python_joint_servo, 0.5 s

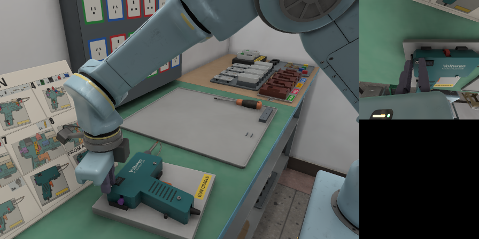R joints -53 45 -34 92 13 61 147, 532 293 65, 0 0 -100, 43 -90 0, 14. Torso joints 411. Base. Camera 199 555 414, 48 -75 -46, -84 -55 1
arm.servo_j([-0.930, 0.778, -0.591, 1.613, 0.227, 1.066, 2.560])
arm.gripper.move(0.014)
torso.move(0.411)
base.move(0.000, 0.000, 0.000)

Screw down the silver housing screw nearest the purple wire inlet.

arm.servo_j([-0.801, 0.736, -0.386, 1.596, 0.059, 1.021, 1.977])
